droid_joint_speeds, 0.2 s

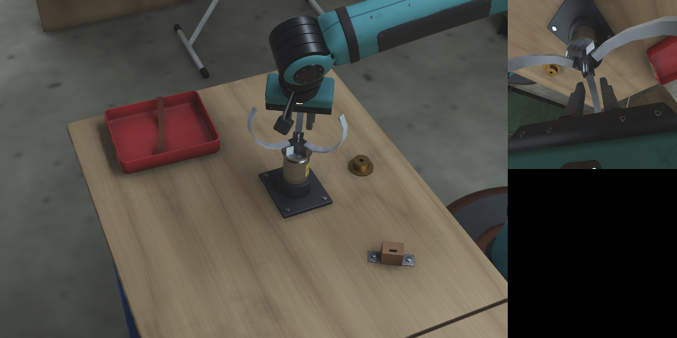R joints 5 -4 109 -20 81 111, 580 -125 140, -13 -33 -93, 93 -37 0, 27. Camera 906 810 988, -18 -69 -70, -97 25 0

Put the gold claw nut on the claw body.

[0.03, -0.11, -0.05, 0.08, 0.03, -0.26, 0.75]
